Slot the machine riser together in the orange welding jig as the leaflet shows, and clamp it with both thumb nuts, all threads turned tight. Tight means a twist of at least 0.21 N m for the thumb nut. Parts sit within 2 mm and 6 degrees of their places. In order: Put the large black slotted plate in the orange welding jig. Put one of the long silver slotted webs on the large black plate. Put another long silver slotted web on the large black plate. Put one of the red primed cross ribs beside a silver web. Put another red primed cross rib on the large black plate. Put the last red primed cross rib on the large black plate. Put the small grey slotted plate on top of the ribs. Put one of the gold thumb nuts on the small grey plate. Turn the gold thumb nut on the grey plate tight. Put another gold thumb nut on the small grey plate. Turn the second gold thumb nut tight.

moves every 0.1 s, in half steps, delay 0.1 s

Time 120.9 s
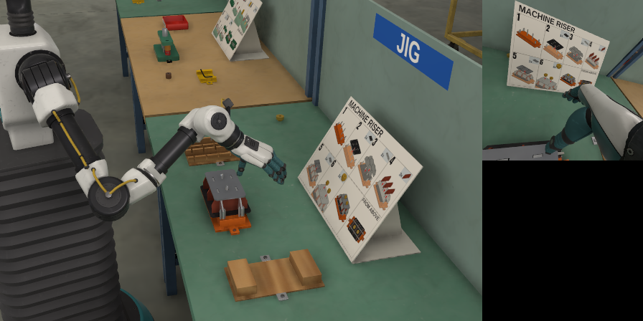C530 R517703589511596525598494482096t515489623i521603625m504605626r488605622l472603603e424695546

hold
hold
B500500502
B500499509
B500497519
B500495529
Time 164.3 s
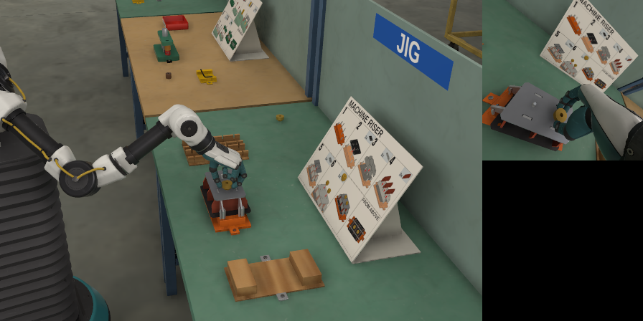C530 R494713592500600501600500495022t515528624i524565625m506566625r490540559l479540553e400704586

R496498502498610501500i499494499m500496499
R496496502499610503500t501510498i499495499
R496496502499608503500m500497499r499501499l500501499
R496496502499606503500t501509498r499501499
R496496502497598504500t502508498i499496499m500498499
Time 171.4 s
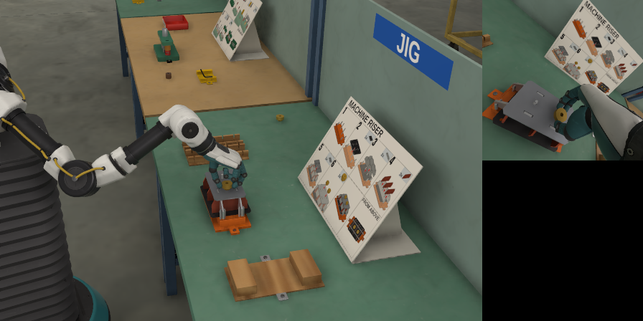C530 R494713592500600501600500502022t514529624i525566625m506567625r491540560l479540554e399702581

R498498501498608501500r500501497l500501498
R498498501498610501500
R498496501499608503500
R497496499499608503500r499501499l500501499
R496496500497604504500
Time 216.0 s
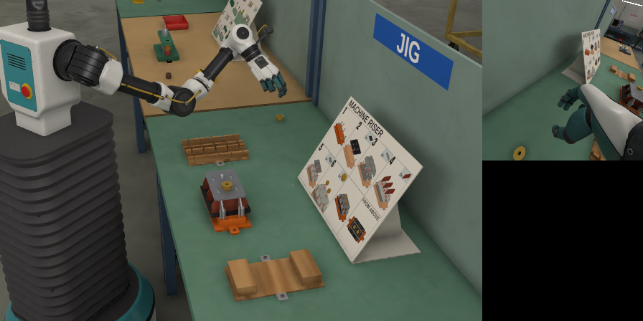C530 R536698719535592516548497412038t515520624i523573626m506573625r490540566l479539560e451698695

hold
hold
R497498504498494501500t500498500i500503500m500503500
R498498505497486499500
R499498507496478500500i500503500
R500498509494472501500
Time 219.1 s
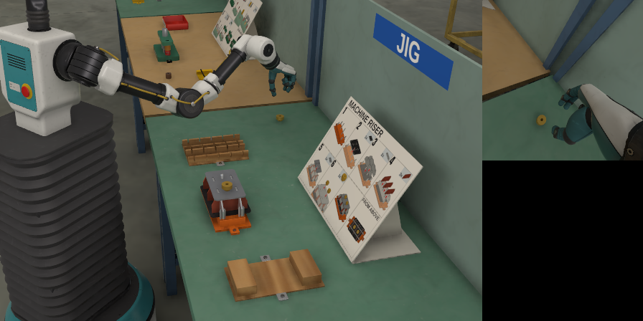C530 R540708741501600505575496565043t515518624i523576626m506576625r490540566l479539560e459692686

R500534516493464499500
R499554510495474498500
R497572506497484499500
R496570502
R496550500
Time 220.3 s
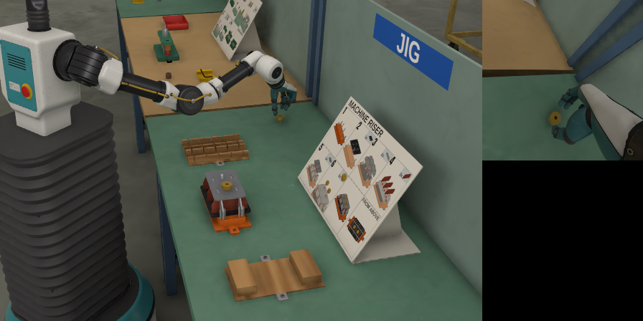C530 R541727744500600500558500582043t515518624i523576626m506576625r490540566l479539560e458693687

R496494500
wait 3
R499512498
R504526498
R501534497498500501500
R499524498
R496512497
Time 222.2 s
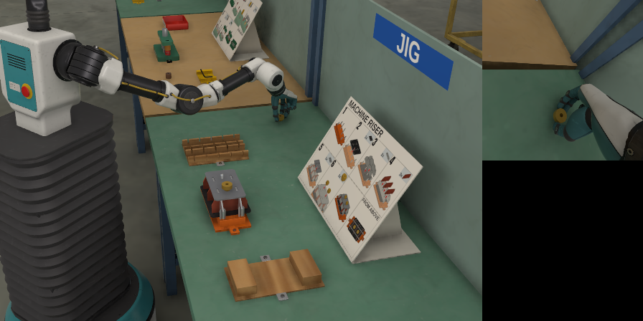C530 R542734744500600500558501582029t515525624i524569626m506570625r490540566l479539560e458693688

Rr500500497
Rt501512497m500494498r500500497l501501498
Rt501510498i499494499m500495499l501501498
Rt501507498i499495499m500496499r500500497l501501498
Rt501508498r500500497l500500498
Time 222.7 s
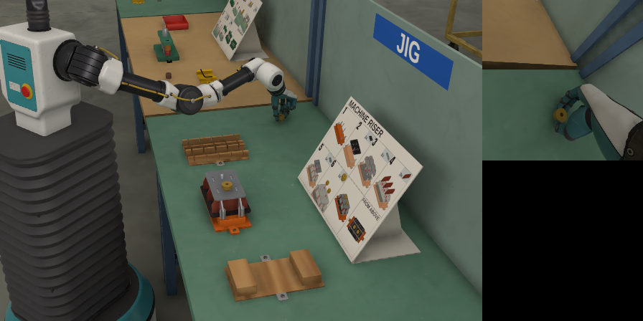C530 R542734744500600500558501582023t515529624i524567625m506567625r490540561l479540555e458693688

R496494497l500500498
R496486497r500501497l500500498
R497472499
R497454499l500501498
R497436499
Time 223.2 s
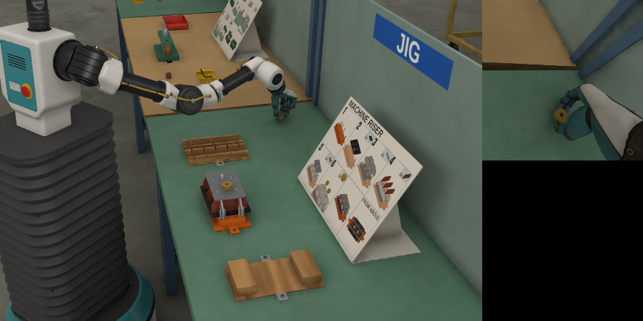C530 R542732744500600500558500582024t515528624i523567625m506567625r490541557l479541553e458693688

R496416500500498500500t501510498r499501499
R493398499t501511497i500494498m500495498
R483398498500488500500t501513497i500493498m500494498r499502499
R468414499500476500500
R454440500500464500500
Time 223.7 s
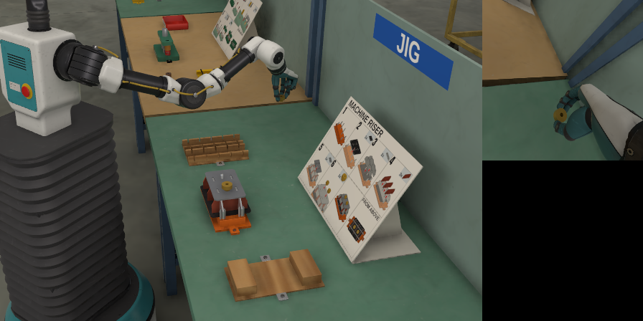C530 R541712744500600500555500583023t515529624i524566625m506567625r490542556l478542551e461687689

R450466500500460500500
R449484498501460502500
R450492500501460502500
R452496499501462502500
R454498500500464500500
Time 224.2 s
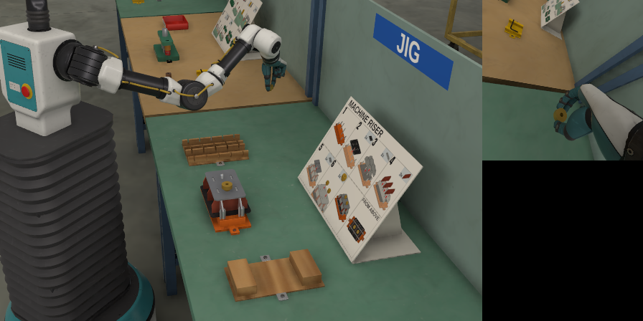C530 R528704744500600500522500598023t514529624i524566625m506567625r490543556l478542551e462689684

R461496499500470500500
R470496500500478500500
R481496499501486502500
hold
Rt503513496i498493498m500493498
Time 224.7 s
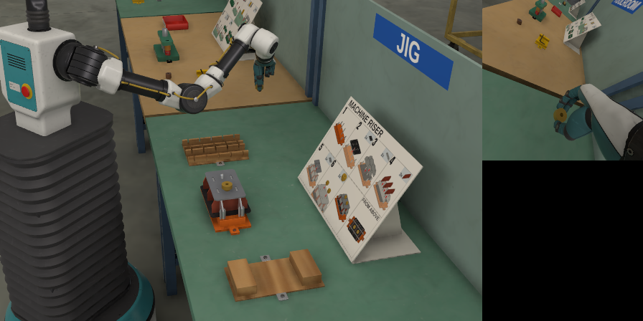C530 R521704744500600500502500600023t514529624i524566625m506567625r490543556l478542551e462690683

hold
hold
B499500497
B496501489
B492503476
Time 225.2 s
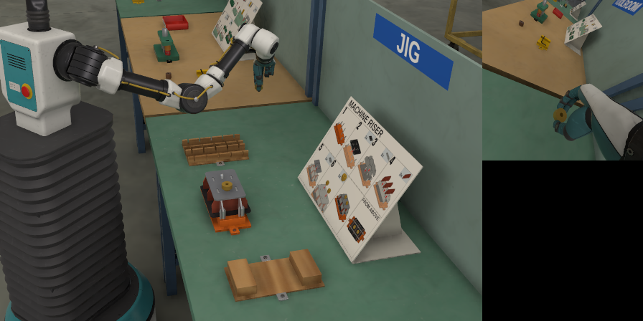C530 R521704743500600500502500600023t516529624i524566625m507567625r490543556l478542551e461690681

B488504463
B484506451
Rt500513496m499494498 B480507441
B478508433
B476509425
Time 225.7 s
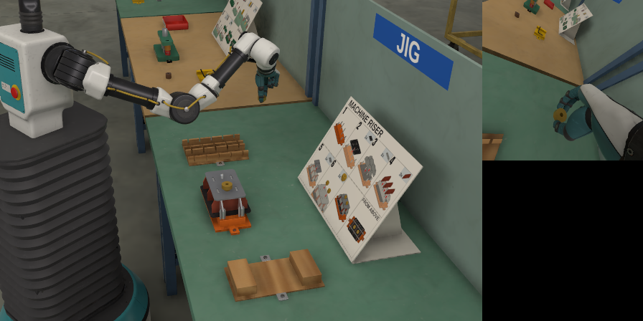C530 R523704709500600500518500598023t515529624i523566625m506567625r490543556l478542551e453690656

B474510421
B473510418
B473510418
B475510422
B476510426
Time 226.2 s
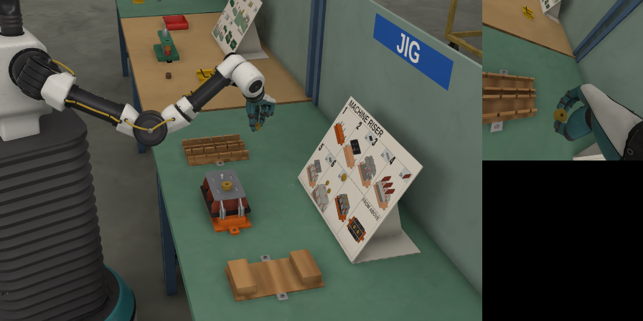C530 R512704652500600500545500589023t515529624i523566625m506567625r490543556l478542551e430690621

R497496504499500498500 B478508433
B480507441
B484505452
B489504465
B493503478
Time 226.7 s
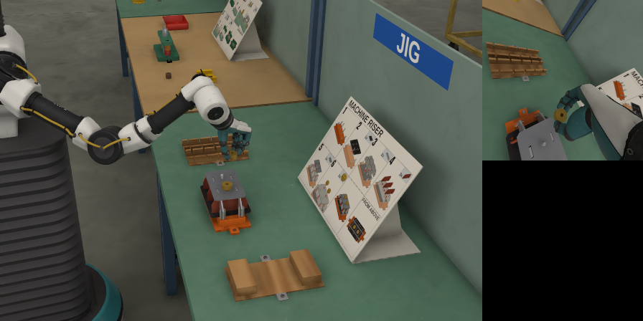C530 R494704613501600500563500578023t515529624i523566625m506567625r490543556l478542551e409690602

B497501490
hold
hold
hold
hold
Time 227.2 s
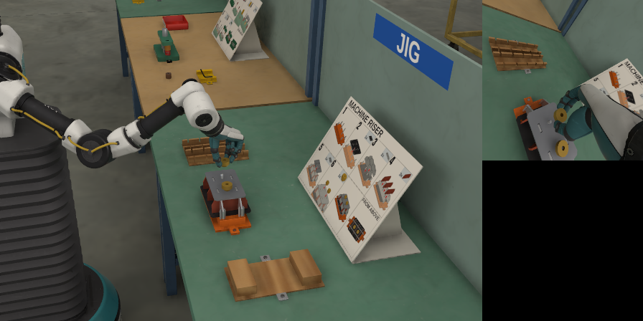C530 R492705609500600500565500576023t515529624i523566625m506567625r490543556l478542551e407690600

hold
hold
hold
R494514497500502500500
R490528494
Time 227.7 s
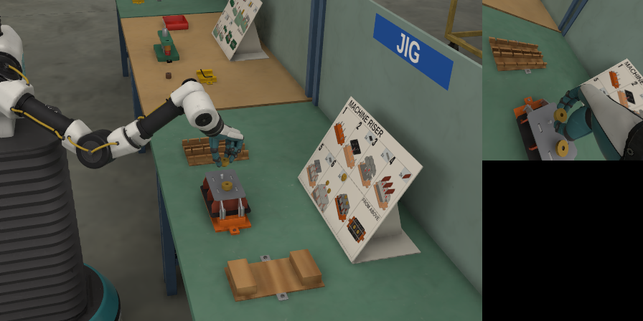C530 R492704609500600500565500576023t515529624i523566625m506567625r490543556l478542551e407691599

R490526494
hold
hold
hold
R496500500501502502500
R493504499
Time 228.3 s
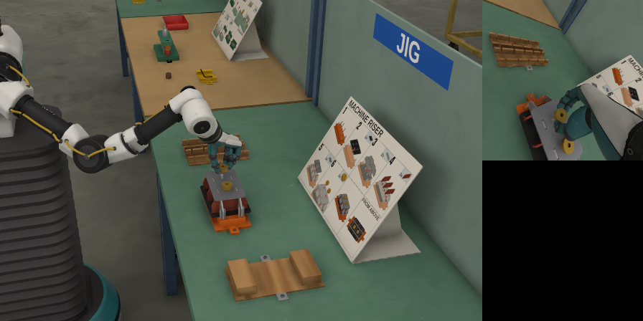C530 R491709608500600500566500576023t515529624i523566625m506567625r490543556l478542551e405693598

R495506498
R496502500
R496502502
R496506502
R496508502
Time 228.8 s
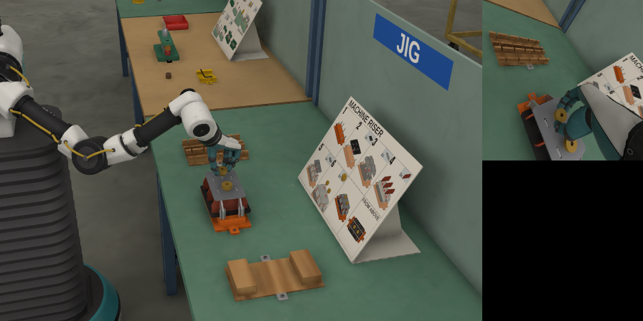C530 R490711607499600500566500575023t515529624i523566625m506567625r490543556l478542551e404694597

R496506502500506500500
R498502501498540501500
R498498501498580501500
R496496502497600499500
R498498501499604498500
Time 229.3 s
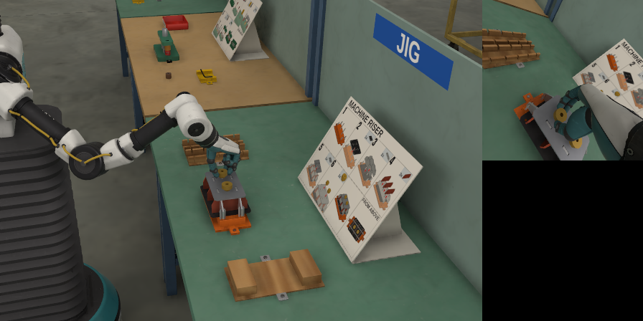C530 R490713607499600500589501546022t514529624i524566625m506567625r490543556l478542551e399702600

R500498500500604500500
R500496500498606501500
R500496500496608502500
R500496500496606502500
R498496501498606501500
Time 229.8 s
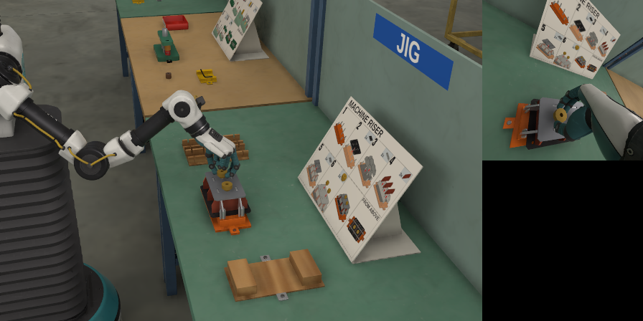C530 R490713607500600501590501457022t515528624i524566625m506566624r490543556l478542551e401706620

R498496501498604501500
R498496501496606502500
R498496501496604502500
R498496501498590501500
R497496499498574501500
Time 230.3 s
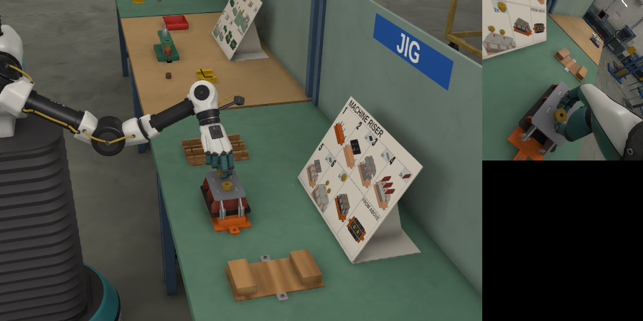C530 R491713608499600500529501404022t514528624i524565625m505566624r490543556l478542551e409695632

R497496499500564500500
R496496500500546500500
hold
hold
hold
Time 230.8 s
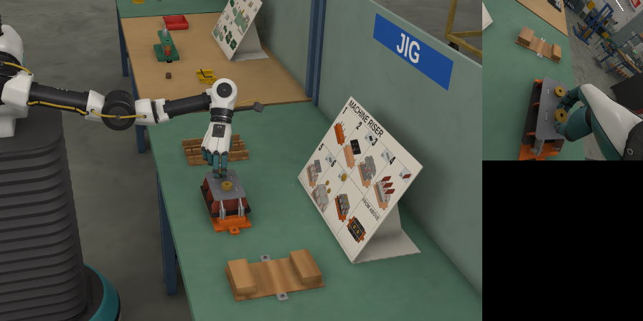C530 R491713607499600500482500402022t513528624i524565625m505566624r490543556l478542551e416678635

R496496500500496500500t502509498i499497499m500497498
R496498502500488500500t500502500i500499500m500499500
R496498502499466498500t500498500i500501500m500502500
R496498500499444498500t500498500i500502500m500502500
R496498500500430500500m500502500
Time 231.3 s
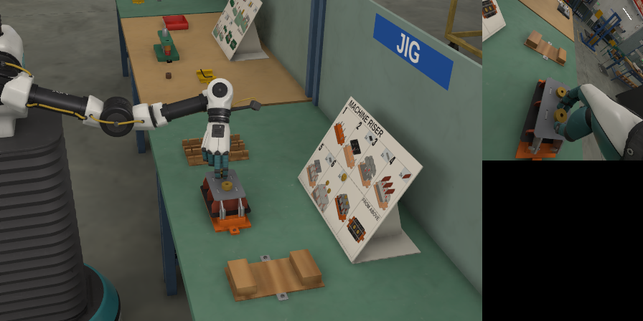C530 R491713607500600500498500400026t514526624i524566625m505567624r490543556l478542551e414683635

R498498501500412500500m500501500
R498496501502398499500
R496496500502390499500
R496494500500388500500
R498496501499390498500
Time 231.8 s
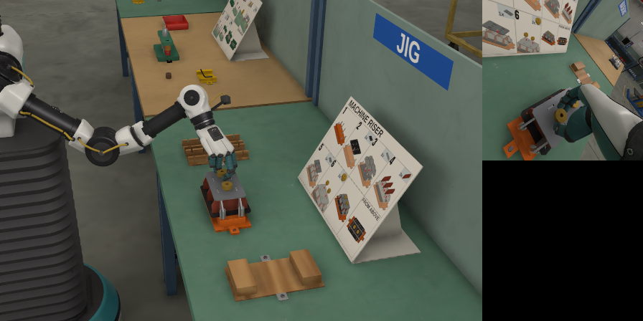C530 R490713607499600500579501439028t514525624i523568625m505568624r490543556l478542551e402705623

R499496503502390499500
R499496503502388499500
R498494501504388498500
R496496502504388500500
R496494502503390501500
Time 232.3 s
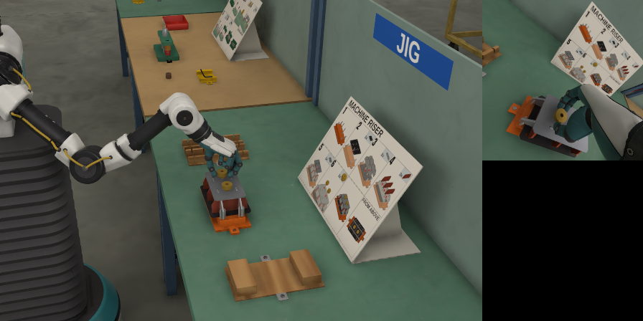C530 R490713607499600499595501532028t514525624i523568625m505568624r490543556l478542551e399703602

R498494501503392501500
R498494501504396500500t500499500i500501500m500501500r500499502l501498502
R499494503504414500500
R496494502502438499500t501499500r501497503l501498503
R496494502502454499500i500501500r500498503l500500502
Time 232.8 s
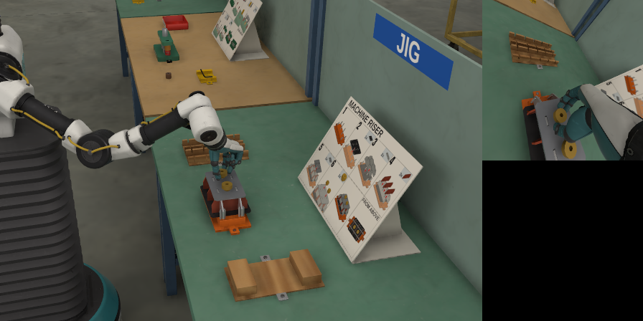C530 R491713607499600500543500590029t514524624i524569625m505569624r490541558l479540553e409687601

R496494502500460500500l500500502
R496494502500462500500m501501500r500500502l500500502
R495496503499466498500m501501501r500500502
R495496503499476498500r500500502l500500502
Rr500500502
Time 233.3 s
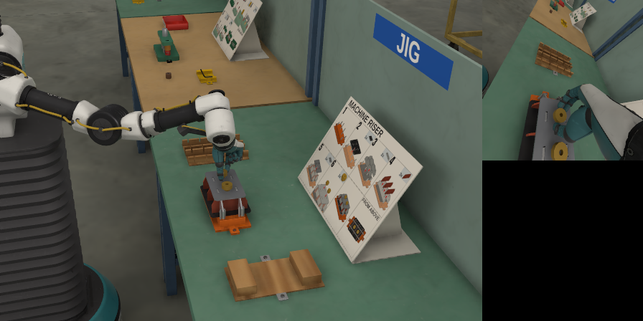C530 R491713607500600500515500599030t515524624i524569625m506570625r490540562l478539556e415674605

Ri500501500r500500502l500500502
Rr500500502
Rr500500502l501500502
Rr500500502
hold
R492496502l500500501
hold
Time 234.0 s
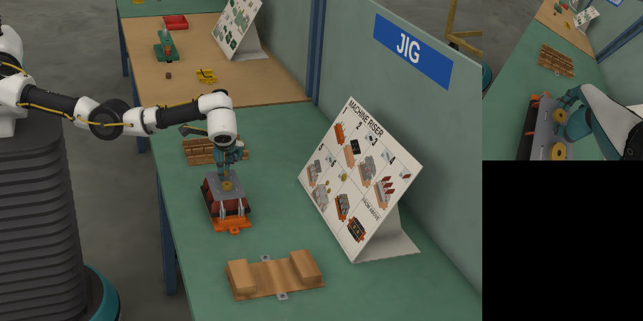C530 R491713607500600500514500599031t515524624i524570625m506570625r490540566l479539559e416672606

R492496502
hold
hold
hold
R494494501500504500500t500504501i500497501m500495500
R496494500500510500500
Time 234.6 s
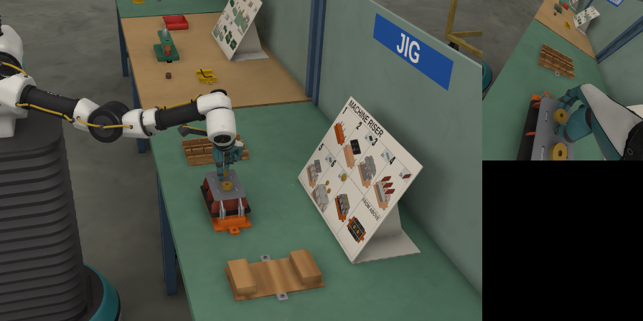C530 R491713607500600500514500599031t515524624i524570625m506570625r490540566l478539560e415673606

R496496500500526500500t500504500i500496500
R496498502500540500500i500499499m500499499
R495498503500548500500t501507498i500498499m500497499r500501498l501500498
R495496503500550500500t502511497i499496499m500495498r500500497
R495496503500562500500t503513497i499495499m500494498l501500497
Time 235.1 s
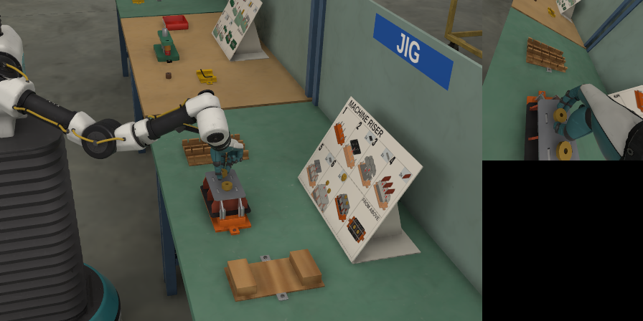C530 R491713607500600500538500593025t514527624i524567625m506567625r490540565l479539559e410685601

R496496502500582500500t503514496i499493498m500492497r500500497
R496496502500600500500r500500497l501500497
R496496502500610500500
R497496504500610500500r500500497l500500498
R497496504500612500500l500500498
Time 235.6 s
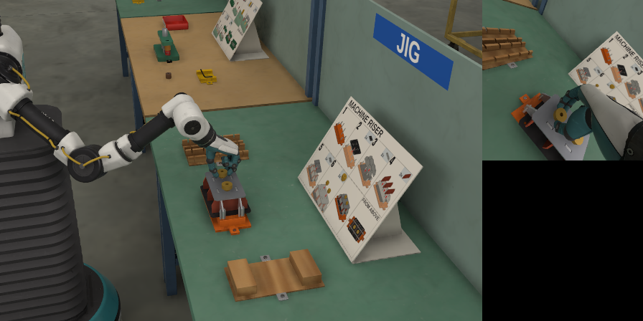C530 R490713607500600500594500534022t515529624i524567625m507566625r490540561l479539555e398704602

R497496504498614501500
R497496504498614501500i499493499r500501498l500501498
R499496503496612502500
R498496501497612504500
R496496502497614504500r499501499l500501499
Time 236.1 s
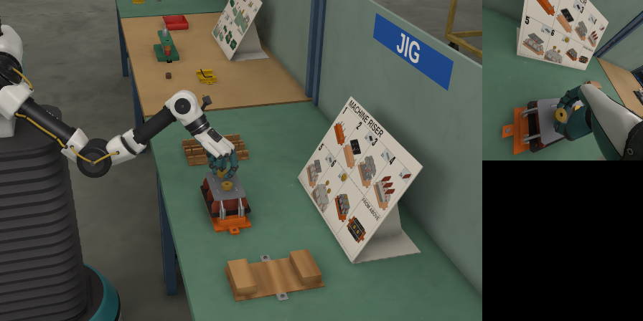C530 R490713607500600501581500441022t515528624i524566625m507565625r491541558l479540552e402705624

R496496502498612501500
R497496504498604501500
R496496502498586501500t501513496i499494498m499494498r500501499l500501499
R498496501498574501500
R498496501498562501500
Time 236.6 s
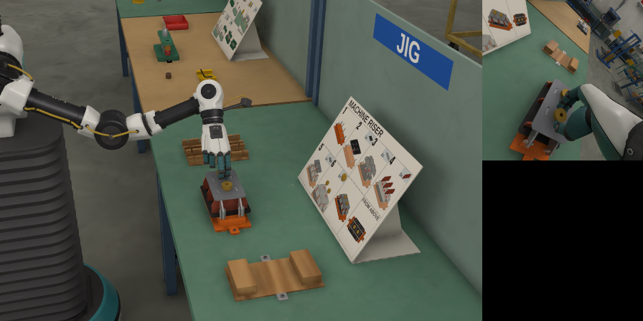C530 R490713607500600500512500401022t515528624i524566625m507565625r490542557l478541551e411691633

R496496502500538500500
Rt503514497i499495499r500501500
R496496500500502500500
hold
hold
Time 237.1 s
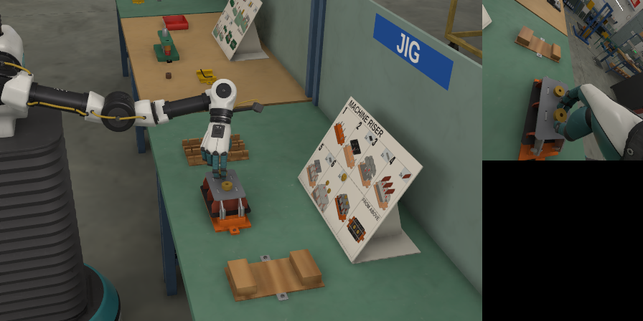C530 R490713607500600500482500402022t515528624i524566625m506565625r490543556l478542551e415679635

Rt502513497
R496496500500496500500t501506498i500497499m500497499
R496496500500488500500t500499500i500501500m500501500
R496496502500466500500t500498500i500503500m500503500
R496496502500442500500t500497500i500504500m500504500
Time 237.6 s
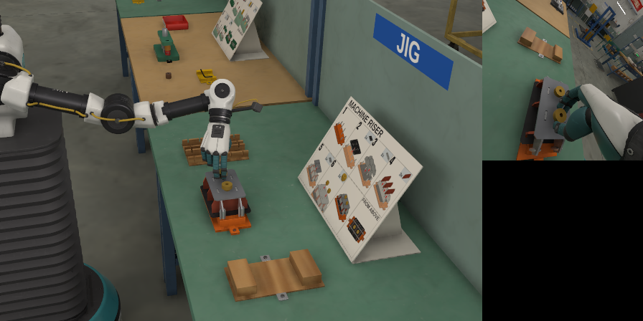C530 R490713607499600500493500400026t516526624i524567625m506566625r490543556l478542551e414684635

R496496500500426500500
R497496499502410499500i500501500
R498496501502398499500m500501500r500499502l500499502
R496498502502390499500r500497504l500499503
R496496502499390498500r500498506l501498506
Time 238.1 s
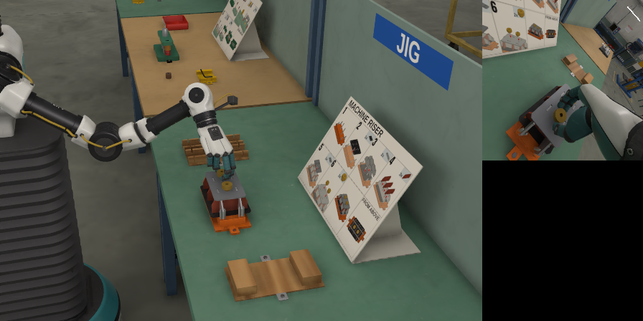C530 R490713607499600501567501426030t515524624i524570625m506569625r490542558l478541552e403703626

R498496501501388497500m500501500r500500504l500499504
R498496501502388499500r500500503l500500503
R498496501502388499500r500500502l500500502
R496494502502388499500r500500502
R496494502503388501500r500500502
